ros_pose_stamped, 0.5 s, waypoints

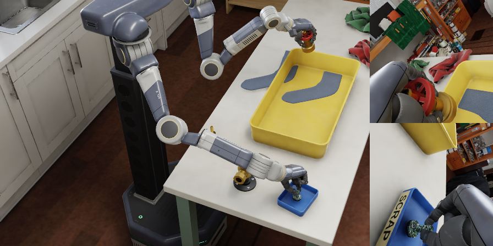R 678 -185 50, 41 -1 -91, 21 98 8, 0, tips 16 36 124, 17 56 125, 6 45 63, -10 43 56, -22 42 51. L 466 423 226, 18 25 -95, -55 -78 -31, 20, tips 15 -30 123, 21 -65 124, 4 -65 123, -13 -64 122, -28 -66 110. Base. Camera 1001 -1293 1405, -42 61 -67, 86 51 -7
right_pose: {position: {x: 0.6780, y: -0.1854, z: 0.0505}, orientation: {x: 0.110, y: 0.972, z: 0.018, w: 0.208}}
right_gripper: {position: 0.0000}
right_thumb: {thumb_x: 0.0162, thumb_y: 0.0363, thumb_z: 0.1238}
right_index: {index_x: 0.0167, index_y: 0.0562, index_z: 0.1254}
right_middle: {middle_x: 0.0061, middle_y: 0.0451, middle_z: 0.0627}
right_ring: {ring_x: -0.0098, ring_y: 0.0434, ring_z: 0.0557}
right_little: {little_x: -0.0218, little_y: 0.0418, little_z: 0.0511}
left_pose: {position: {x: 0.4658, y: 0.4231, z: 0.2258}, orientation: {x: -0.941, y: 0.299, z: -0.049, w: 0.148}}
left_gripper: {position: 0.0201}
left_thumb: {thumb_x: 0.0148, thumb_y: -0.0298, thumb_z: 0.1229}
left_index: {index_x: 0.0215, index_y: -0.0649, index_z: 0.1240}
left_middle: {middle_x: 0.0038, middle_y: -0.0650, middle_z: 0.1231}
left_ring: {ring_x: -0.0127, ring_y: -0.0641, ring_z: 0.1219}
left_little: {little_x: -0.0281, little_y: -0.0655, little_z: 0.1096}
base: {forward: 0.0000, left: 0.0000, turn_left: 0.000}

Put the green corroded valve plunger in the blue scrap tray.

right_pose: {position: {x: 0.6778, y: -0.1856, z: 0.0438}, orientation: {x: 0.112, y: 0.972, z: 0.019, w: 0.206}}
right_gripper: {position: 0.0016}
right_thumb: {thumb_x: 0.0159, thumb_y: 0.0342, thumb_z: 0.1239}
right_index: {index_x: 0.0163, index_y: 0.0589, index_z: 0.1259}
right_middle: {middle_x: 0.0061, middle_y: 0.0451, middle_z: 0.0626}
right_ring: {ring_x: -0.0099, ring_y: 0.0436, ring_z: 0.0555}
right_little: {little_x: -0.0215, little_y: 0.0418, little_z: 0.0512}
left_pose: {position: {x: 0.4652, y: 0.4226, z: 0.2274}, orientation: {x: -0.941, y: 0.299, z: -0.050, w: 0.148}}
left_gripper: {position: 0.0050}
left_thumb: {thumb_x: 0.0180, thumb_y: -0.0519, thumb_z: 0.1158}
left_index: {index_x: 0.0197, index_y: -0.0514, index_z: 0.1204}
left_middle: {middle_x: 0.0045, middle_y: -0.0600, middle_z: 0.1214}
left_ring: {ring_x: -0.0127, ring_y: -0.0648, ring_z: 0.1219}
left_little: {little_x: -0.0280, little_y: -0.0654, little_z: 0.1096}
base: {forward: 0.0000, left: 0.0001, turn_left: 0.001}
